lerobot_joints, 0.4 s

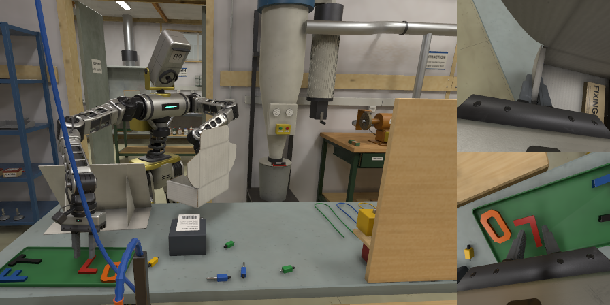R joints 55 75 -79 59 88 -58 43, 393 -637 50, 10 -14 -98, -85 -53 0, 33. L joints 88 -4 -108 88 53 -79 105, 472 -84 144, 57 3 -82, 5 -100 0, 9. Torso joints 488. Base. Camera 1138 -992 550, -54 80 -25, 83 56 2
{"right_j1.pos": 55.3, "right_j2.pos": 75.4, "right_j3.pos": -79.3, "right_j4.pos": 59.0, "right_j5.pos": 87.6, "right_j6.pos": -58.4, "right_j7.pos": 42.9, "right_grip.pos": 30, "left_j1.pos": 87.9, "left_j2.pos": -3.8, "left_j3.pos": -108.1, "left_j4.pos": 88.1, "left_j5.pos": 52.8, "left_j6.pos": -78.7, "left_j7.pos": 104.8, "left_grip.pos": 8, "t1.pos": 488.2, "forward.pos": 0.0, "left.pos": 0.0, "turn_left.pos": 0.0}

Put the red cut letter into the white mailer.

{"right_j1.pos": 52.0, "right_j2.pos": 71.5, "right_j3.pos": -79.5, "right_j4.pos": 53.8, "right_j5.pos": 88.8, "right_j6.pos": -54.8, "right_j7.pos": 42.7, "right_grip.pos": 30, "left_j1.pos": 87.8, "left_j2.pos": -3.7, "left_j3.pos": -108.1, "left_j4.pos": 88.3, "left_j5.pos": 52.7, "left_j6.pos": -78.6, "left_j7.pos": 105.0, "left_grip.pos": 0, "t1.pos": 488.3, "forward.pos": 0.1, "left.pos": 0.0, "turn_left.pos": 0.0}
